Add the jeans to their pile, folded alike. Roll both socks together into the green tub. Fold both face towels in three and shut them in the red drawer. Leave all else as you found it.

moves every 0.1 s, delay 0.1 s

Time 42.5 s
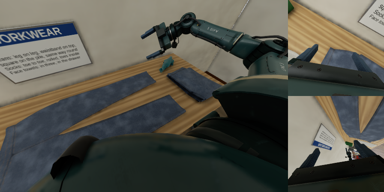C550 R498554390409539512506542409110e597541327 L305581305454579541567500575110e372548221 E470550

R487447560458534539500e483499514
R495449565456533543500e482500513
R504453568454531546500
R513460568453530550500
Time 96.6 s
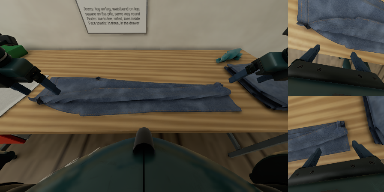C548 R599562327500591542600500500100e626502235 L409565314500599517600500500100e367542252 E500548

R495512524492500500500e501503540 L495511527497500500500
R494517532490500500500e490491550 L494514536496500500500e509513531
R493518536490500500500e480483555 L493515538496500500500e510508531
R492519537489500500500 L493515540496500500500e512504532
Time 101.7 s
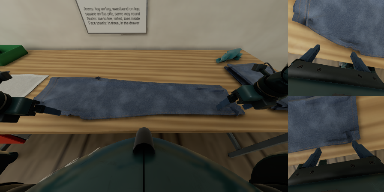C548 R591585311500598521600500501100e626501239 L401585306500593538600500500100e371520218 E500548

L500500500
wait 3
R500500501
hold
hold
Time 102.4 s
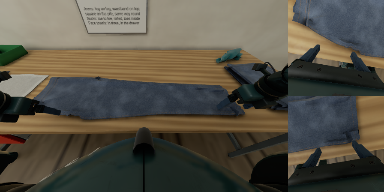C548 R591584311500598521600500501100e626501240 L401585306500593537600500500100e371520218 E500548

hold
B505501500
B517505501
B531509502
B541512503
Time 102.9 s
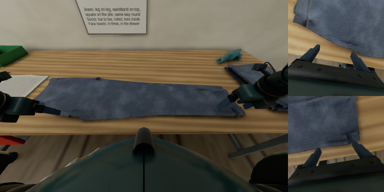C548 R591584312500598521600500501100e625502240 L401584306500593538600500500100e371521218 E500548

B542512503
B534510503
B519506501
hold
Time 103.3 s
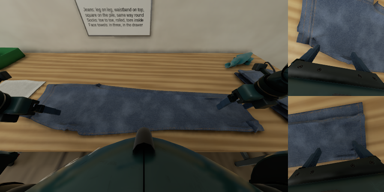C548 R591585311500598520600500501100e626501239 L401585306500593537600500500100e371520217 E500548

hold
hold
hold
hold
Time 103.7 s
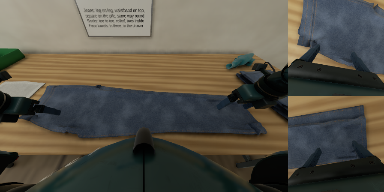C548 R591584311500598520600500501100e626502240 L401585306500593537600500500100e371520218 E500548

hold
Re503505499
Re510519497
Re515532496
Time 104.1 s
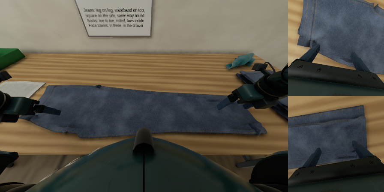C548 R591584311500598520600500501100e628505239 L401585306500593537600500500100e371520218 E500548

Re515537498
Re513538500
Re511537500
Re508533501
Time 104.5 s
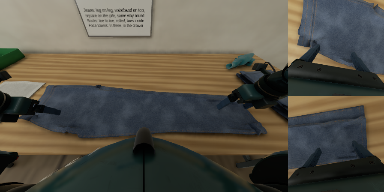C548 R591584311500598520600500501100e632517238 L401585306500593538600500500100e371520218 E500548

Re506529501
Re504522501
Re502517502
Re502514501
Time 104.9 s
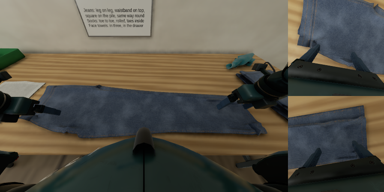C548 R591584311500598521600500501100e635529239 L401585306500593537600500500100e371520218 E500548

R501500499500501500500
R501500500e500504501
Re500503501
hold
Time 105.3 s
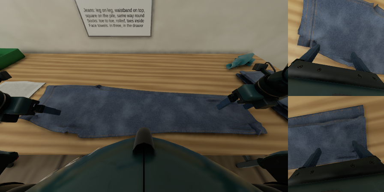C548 R591584311500598521600500500100e635533239 L401585306500593538600500500100e371520218 E500548

hold
hold
R516503502496500501489
R533507503492500502477
R540509504491500503500
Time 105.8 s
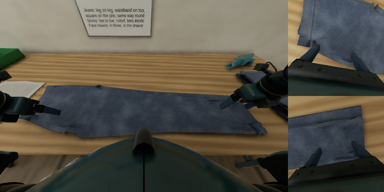C548 R596585312499599517600501500091e635532238 L401585306500593538600500500100e371520218 E500548

R539508504491500503479
R539507504490500502500
R536510504491500502500
R525518503495500501500
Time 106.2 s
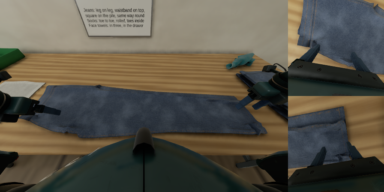C548 R613589314495600503600505500065e635533239 L401585306500593538600500500100e371520218 E500548

R512526501
R504522500
R501513500
R500508500
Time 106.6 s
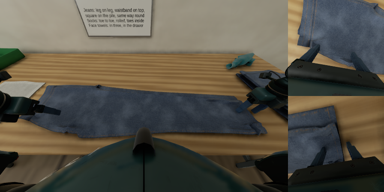C548 R618598314494600500600506500065e635535241 L401585306500593537600500500100e371520218 E500548

R499507500
hold
R500503500499500500500
hold
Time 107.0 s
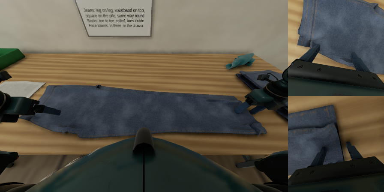C548 R618599314494600501600506500065e635535241 L401585306500593538600500500100e371520218 E500548

hold
R496503500500500501484
R493503500500500502467
R491503499500500502500
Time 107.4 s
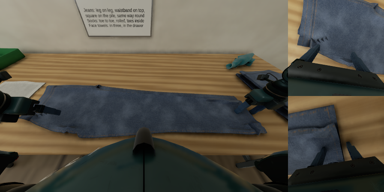C548 R617599315493600500600507500061e635536241 L401585306500593538600500500100e371520218 E500548

R491503500500500502460
R492503500500500502500
R492503500500500503490
R493504499499500503490
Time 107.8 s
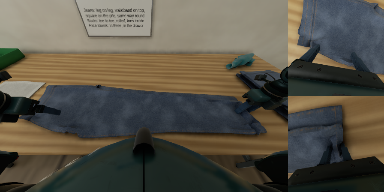C548 R613599315489599501599511500026e636536241 L401585306500593538600500500100e371520218 E500548

R492504499499500502490
R493503499500500501490
R496504500500500501492
R498504500499500501492
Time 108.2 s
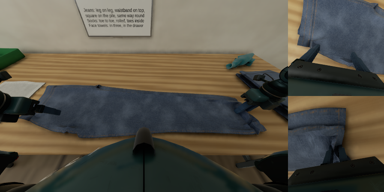C548 R611599314486599501599514500017e635536241 L401585306500593538600500500100e371520218 E500548

R497504500499500500492
R498504500500500500493
R498504500500500500494
R499505500500500500494
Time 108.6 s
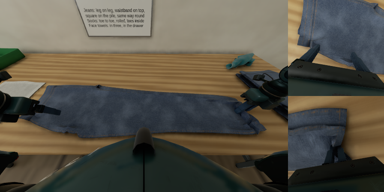C548 R611599315486599500599514500011e636536242 L401585306500593538600500500100e371520218 E500548

R499505500500500500494
R499505500500500500495
hold
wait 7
R495493500499500499500
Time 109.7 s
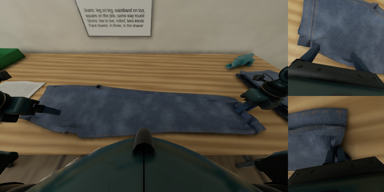C548 R610599314486599501599514500009e636536241 L401585306500593538600500500100e371520218 E500548

R490481500499500497500
R488473500500500496500
R488471500500500496500
R489472500500500496500
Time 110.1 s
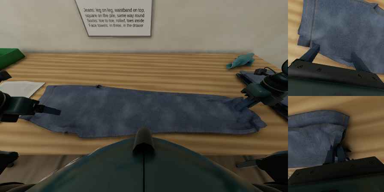C548 R607591314491600500600509499009e635538242 L401584306500593537600500500100e371520218 E500548

R490474500500500497500
R493483500500500498500
hold
R500500500
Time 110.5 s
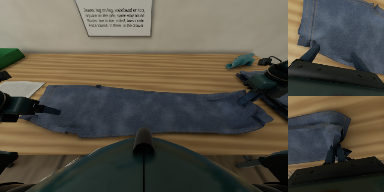C548 R603582314495600500600505500009e635542246 L401585306500593537600500500100e371520218 E500548

hold
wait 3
R500500499
hold
hold
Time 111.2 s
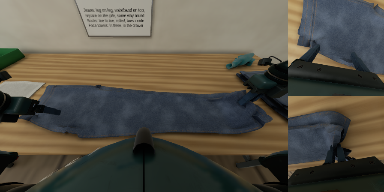C548 R603582314495600500600505500009e635542246 L401585306500593537600500500100e371520218 E500548

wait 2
R488486500500500499500 L498495505497500500500
R477473500500500498500e496517524 L495491509494500500500
R473468501500500498500e493513532 L494490511492501500500
R474469501500500498500e492502533 L495489511492501500500
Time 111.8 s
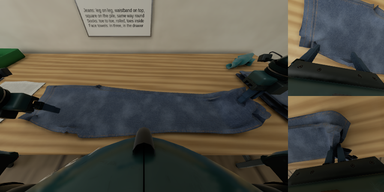C548 R598577314496600500600504500009e634545251 L400583308500594534600500500100e370522221 E500548

R476471501e494490527 L496489510493500500500
R478474500500500499500e496480520 L496491508494500500500
R479476500500500499500 L495492508494500500500
R474476501500500498500 L493492510493500501500
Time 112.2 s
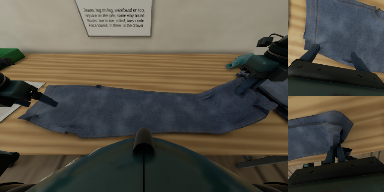C548 R588564314499600500600501500009e632542262 L398578312501597523600499500100e367529231 E500548

R468476502500500498500e490469522 L490493511492500501500
R465476502500500498500e486468525 L488493512491500500500
R464476501500500498500e483472527 L487492512491500500500
R464476501e480473527 L488492512491500500500
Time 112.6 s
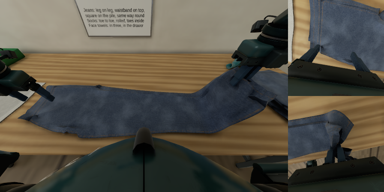C548 R574553315503600500600497500009e625528275 L394574317501600510600499500100e366540246 E500548

R465478501500500498500e480474524 L488493512491500501500
R464485502500500498500e477472522 L487494512
R461492502500500497500e475469519 L486496512
R460495501500500496500e473468517 L484496511500500500500
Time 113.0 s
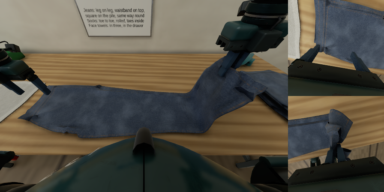C548 R560546315506600499600494500009e618519283 L389572321500600500600500500100e368545255 E500548

R461496501501499496500e470467514 L484497511
R462496502500499497500e469467511 L485496512
R461498501500500497500e466466509 L485496512
R461507501500500496500e463473511 L484498511
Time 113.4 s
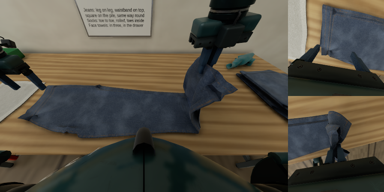C548 R543544316512599500599488500009e606505289 L383570326500600499600500499100e369546260 E500548

R461516502500500496500e463485516 L484500510e502498506
R461521502500500496500e461494520 L485500510e501497506
R461521502501500496500e459498520 L485500510e502497507
R461520501501500496500e458500518 L485501510
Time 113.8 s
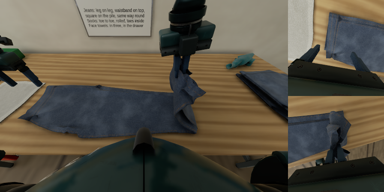C548 R527550316519598499598481500009e589497296 L376570331500600500600500500100e370546263 E500548

R462521501500500496500e457502516 L486500509
R467522501500500496500 L490501506
R472523501500500497500 L495502502e499496498
R474523501500499498500 L497503500
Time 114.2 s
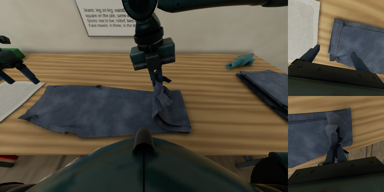C548 R509560317526597500597474499009e568499304 L370570334500600500600500499100e371545266 E500548

R474523501500499498500 L497502500
R474522501500500497500 L497503500
R474522501500500497500 L497503500
R474523501500500497500 L497503500
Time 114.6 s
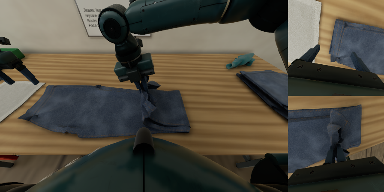C548 R500569317529596499596471500009e557503307 L369571334500600500600500500100e370545265 E500548

R473524501501500498500 L497504500
R472526502501500498500 L498505500
R472528501500500498500 L500505499
R471530501500500498500 L500505500
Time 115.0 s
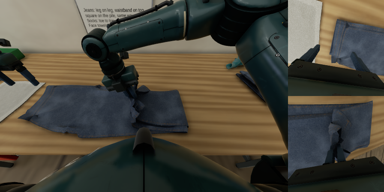C548 R488579318533594500594467500009e543509309 L368573334500600500600500500100e370545265 E500548

R474527501500500498500 L500505500
R484516500
R495505500
R500500500
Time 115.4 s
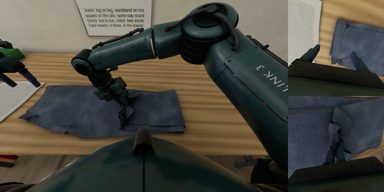C548 R478590318536593499593464500009e530518308 L368575334500600500600500500100e370545264 E500548

R500500500
L500501500
hold
hold
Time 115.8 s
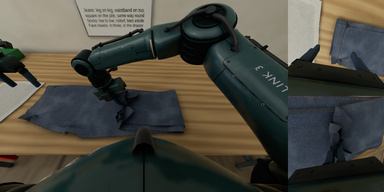C548 R478590318536593499593464500009e530518308 L368575334500600500600500500100e370545264 E500548

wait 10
R499501500500500501510
R498503500500500502518
R498503500500500502500
R498503500500500502520
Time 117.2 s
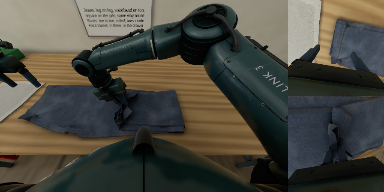C548 R478591318534594499594466500020e531518308 L368575334500600500600500500100e370546264 E500548

R498503500500500503500
R497503500500500503500
R488503500500500506500
R479504500500500510500
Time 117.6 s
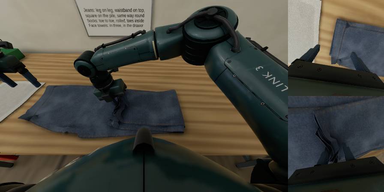C548 R477592318531595499595469500040e532519309 L368575334500600500600500500100e370546264 E500548

R474504500500499512500
R473504500500499512500
R472502500500500513500
R471500500501500515500
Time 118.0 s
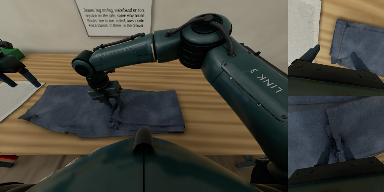C548 R465594318513599499599487500040e531523310 L368575334500600500600500500100e370546264 E500548

R471499501501500515500e502503501
R474497500500500514500e502501501
R488486500500500509500
R504474500500500504500
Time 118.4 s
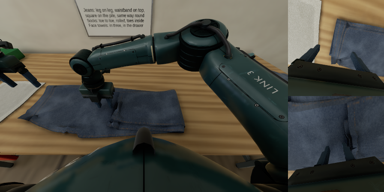C548 R454593318493600500600507500040e532523310 L368575334500600500600500500100e370545264 E500548

R511468500
R515470500500500500512
R528478498500500499500
R543486496500500498521e539484503
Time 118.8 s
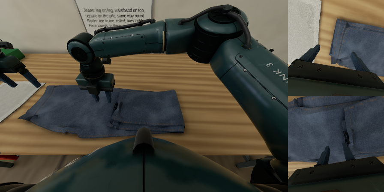C548 R459580318491600500600509500047e541516311 L368575334500600500600500500100e370546264 E500548

R551490496500500497500e545486502
R552491496499500497516e546489500
R552492496499500497500e546491497
R552492496499500497516e546491494
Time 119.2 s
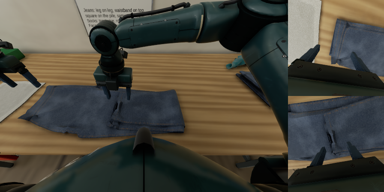C548 R478576316494600500600506500072e556512311 L368575334500600500600500500100e370546264 E500548

R552491496500500497500
R552491496500500497515
R552491496499500497500
R548492496499500497500
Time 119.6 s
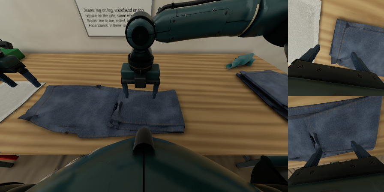C548 R500572315497600501600503500097e576509308 L368575334500600500600500500100e370546264 E500548

R530495497
hold
hold
hold
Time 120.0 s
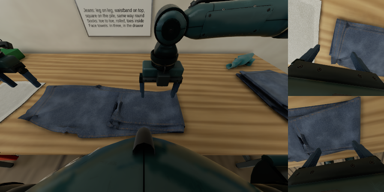C548 R513569314499600500600501500100e588509303 L368575334500600500600500500100e370546264 E500548

R522500501e520500490 L500507500500500499493
R544500500 L499514500500500499486
R554500499 L499517500500500499500
R553500500 L499517500500500498491
